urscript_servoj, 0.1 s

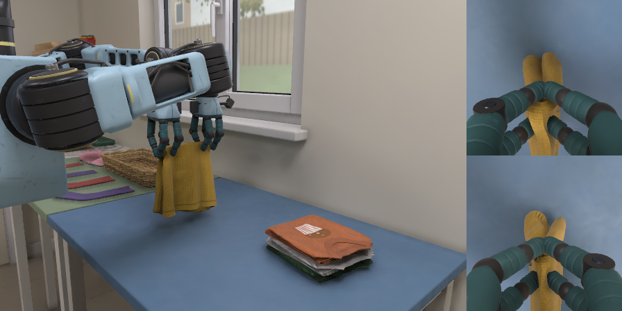R joints 103 1 -96 55 -76 92 -33, 545 19 206, 0 2 -100, -7 -100 -2, 0, tips 18 -5 131, 19 5 132, -19 9 130, -19 -9 130. L joints 111 22 -97 102 -72 88 164, 410 28 206, 0 2 -100, 7 100 2, 0, tips 19 5 131, 19 -4 132, -19 -11 130, -19 8 130. Torso joints 638. Base. Camera -124 -758 392, 69 69 -21, 71 -70 1
servoj([1.7954, 0.0230, -1.6669, 0.9587, -1.3237, 1.6047, -0.5726]) # right
rq_move(255) # right
set_thumb([0.018, -0.005, 0.131]) # right
set_index([0.019, 0.005, 0.132]) # right
set_middle([-0.019, 0.009, 0.130]) # right
set_ring([-0.019, -0.009, 0.130]) # right
servoj([1.9303, 0.3920, -1.6990, 1.7889, -1.2510, 1.5326, 2.8687]) # left
rq_move(255) # left
set_thumb([0.019, 0.005, 0.131]) # left
set_index([0.019, -0.004, 0.132]) # left
set_middle([-0.019, -0.011, 0.130]) # left
set_ring([-0.019, 0.008, 0.130]) # left
set_torso([0.638])
set_base([0.000, 0.000, 0.0000])

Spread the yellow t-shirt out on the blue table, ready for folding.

servoj([1.7785, 0.0900, -1.6610, 1.0425, -1.3271, 1.5580, -0.5562]) # right
set_thumb([0.018, 0.018, 0.117]) # right
set_index([0.019, -0.030, 0.107]) # right
set_middle([-0.019, -0.020, 0.111]) # right
set_ring([-0.019, 0.020, 0.111]) # right
servoj([1.9283, 0.3373, -1.7191, 1.7608, -1.2641, 1.5450, 2.8879]) # left
set_thumb([0.019, -0.018, 0.117]) # left
set_index([0.019, 0.030, 0.107]) # left
set_middle([-0.019, 0.019, 0.112]) # left
set_ring([-0.019, -0.021, 0.111]) # left
set_base([0.000, 0.000, 0.0003])
